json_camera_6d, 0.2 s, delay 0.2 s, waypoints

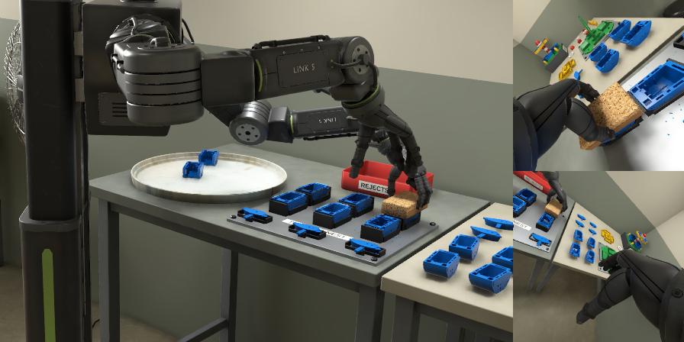R 195 -3 1150, -4 96 27, 87 -10 49, 81, tips 13 -10 103, 18 89 104, 3 90 105, -11 90 102, -24 88 86. L 334 66 1622, -4 96 27, -80 -19 57, 56, tips 12 -5 104, 20 -73 106, 5 -73 105, -9 -36 47, -18 -35 43. Base. Camera 553, 4 -96 -27
{"right": {"position": [0.195, -0.003, 1.150], "rotation": [-0.494, -0.256, 0.831, 0.868, -0.103, 0.485], "gripper": 0.081, "thumb": [0.013, -0.010, 0.103], "index": [0.018, 0.089, 0.104], "middle": [0.003, 0.090, 0.105], "ring": [-0.011, 0.090, 0.102], "little": [-0.024, 0.088, 0.086]}, "left": {"position": [0.334, 0.066, 1.622], "rotation": [-0.599, 0.191, -0.777, -0.799, -0.191, 0.569], "gripper": 0.056, "thumb": [0.012, -0.005, 0.104], "index": [0.020, -0.073, 0.106], "middle": [0.005, -0.073, 0.105], "ring": [-0.009, -0.036, 0.047], "little": [-0.018, -0.035, 0.043]}, "base": [0.000, 0.000, 0.000]}

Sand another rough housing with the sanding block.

{"right": {"position": [0.197, -0.001, 1.149], "rotation": [-0.491, -0.256, 0.832, 0.870, -0.101, 0.482], "gripper": 0.081, "thumb": [0.013, -0.010, 0.103], "index": [0.018, 0.089, 0.104], "middle": [0.003, 0.090, 0.105], "ring": [-0.011, 0.090, 0.102], "little": [-0.024, 0.088, 0.086]}, "left": {"position": [0.321, 0.067, 1.631], "rotation": [-0.612, 0.188, -0.768, -0.790, -0.195, 0.582], "gripper": 0.041, "thumb": [0.017, -0.051, 0.091], "index": [0.018, -0.050, 0.102], "middle": [0.004, -0.050, 0.099], "ring": [-0.009, -0.035, 0.047], "little": [-0.018, -0.034, 0.044]}, "base": [0.000, 0.001, -0.001]}
